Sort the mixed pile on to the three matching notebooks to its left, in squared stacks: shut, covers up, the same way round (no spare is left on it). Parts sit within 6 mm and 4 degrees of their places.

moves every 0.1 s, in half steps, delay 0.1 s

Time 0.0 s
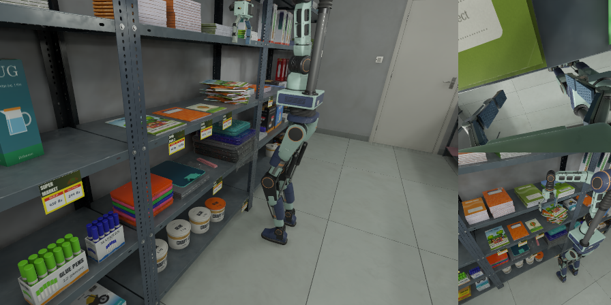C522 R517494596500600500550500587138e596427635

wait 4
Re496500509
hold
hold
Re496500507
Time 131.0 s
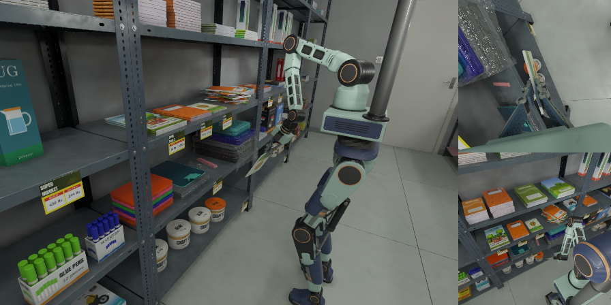C522 R559631569463587533565550442005e580491583

R441456415502512504500
R443452416502514504500
R445450420502516504500
R446444423504518505500
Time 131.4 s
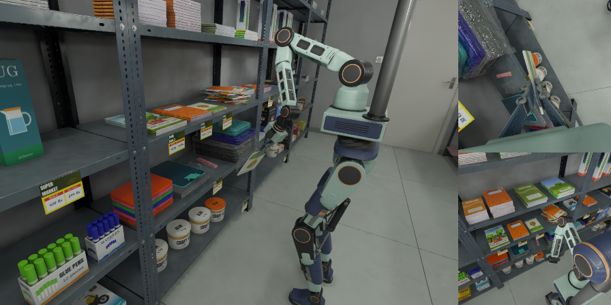C522 R548622553465585539558552437005e567485568

R446438426504520505500
R450436428506520506500
R451430429506520506500
R455426434507524507500
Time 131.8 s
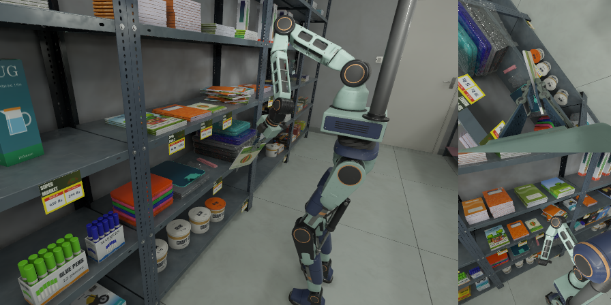C522 R537608537469582548546557432005e561475550

R457422438508526506500e493466438
R460418442510526507500e497470443
R462416446511526505500e499472444
R465410448513528506500e500476442
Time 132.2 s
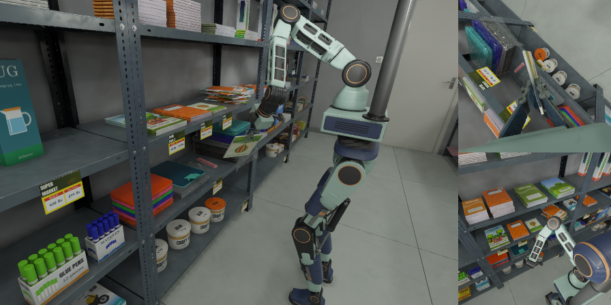C522 R528590524477577559529564428005e560468537

R469408453513530506500e499480444
R469406456514530504500e498486446
R469404456515530503500e495492446
R469402456515530503500e493500442
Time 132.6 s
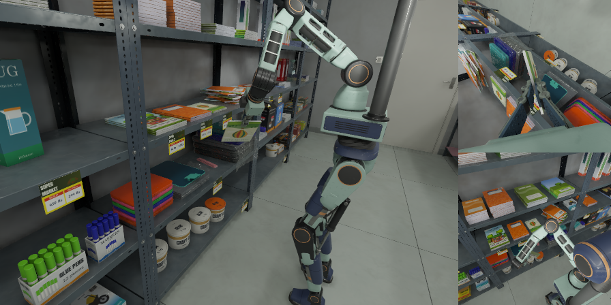C522 R521568513490570571510571431005e560464525

R472404462518530502500e494502441
R471404478521524502500e503492427
R471408497526514501500e516478422
R476430532528496502500e529466442
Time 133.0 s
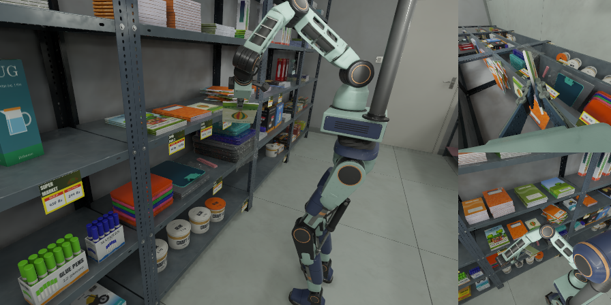C522 R515547507504559581498581441005e561462510

R483460565527480503500e532462481
R489486584523472501500e530464513
R496500586521468502500
R498508585519466503500
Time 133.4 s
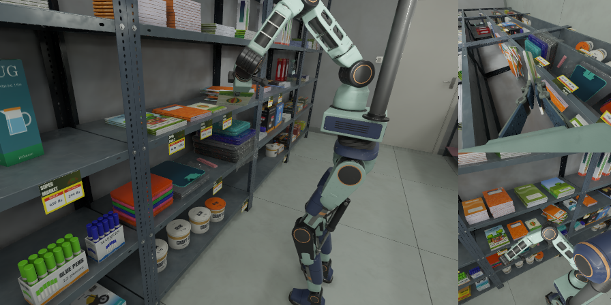C522 R512542524487543589506590457005e568454510

R499508584517466504500
R498508585517468504500
R498508585516468506500
R499510584516468506500
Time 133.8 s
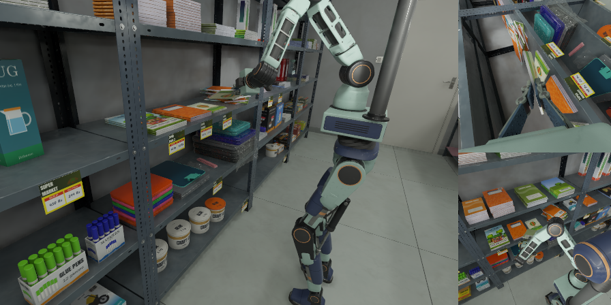C522 R511544545459530586512595473005e573449516

R499508584516468508500
R498508583516468508500
R501508582515468510500e496510550
R501510582514468512500
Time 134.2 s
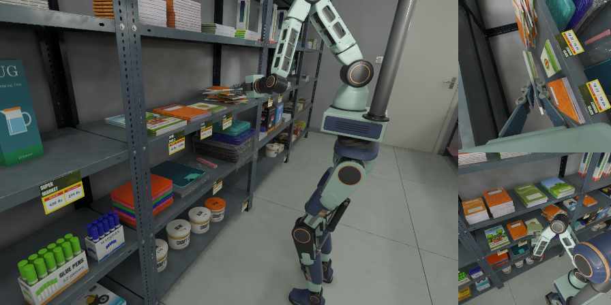C522 R511546561439518577511598486005e574449525

R499510584512468511500
R499510584512468511500
R501508585513468513500
R499506584512468515500
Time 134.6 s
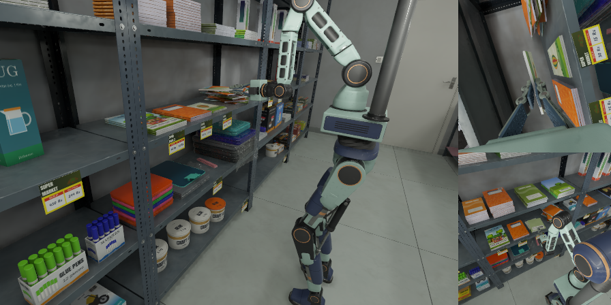C522 R511548579420506559505600497005e571455540

R499506577510472514500e502544588
R503504550506484509500e506530559
R502502518e501512520
hold
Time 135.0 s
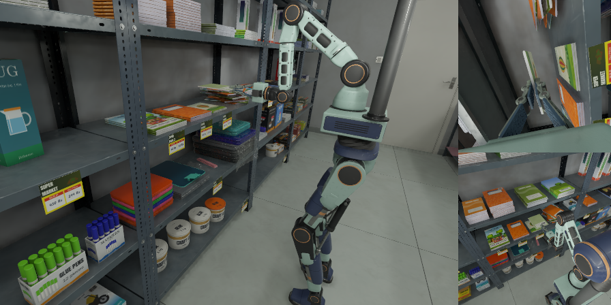C522 R511549589412498548499600501005e572462552

R499500497500500500500
hold
hold
R498498499
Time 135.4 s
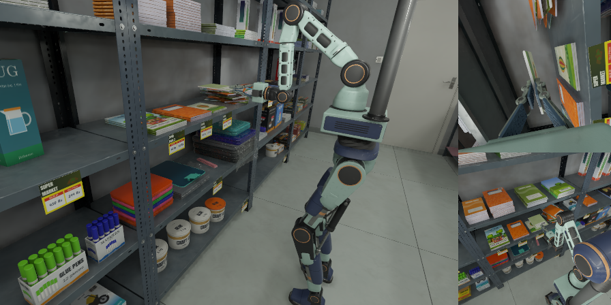C522 R511549589412499548499600501005e572462552

hold
R500500500521500490500
R500500500558502471500
R500500500582502456500
